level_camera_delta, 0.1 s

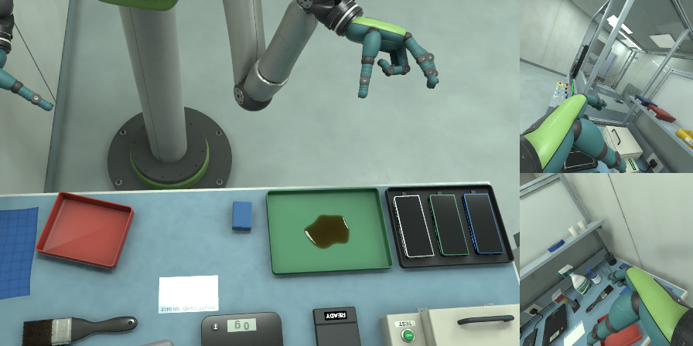R -343 715 410, 66 45 -61, -70 7 -71, 96, tips 15 -12 123, 21 106 124, 4 106 125, -13 107 122, -28 104 102. L 299 619 471, 20 33 -92, -97 21 -13, 96, tips 15 12 123, 23 -106 124, 6 -106 125, -10 -39 70, -22 -38 64. Camera 1878, 9 90 43, 99 -10 0

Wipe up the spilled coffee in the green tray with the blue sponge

R500500500 L498503499501500500500t500497501i500506501m500503500r500499495l500499496
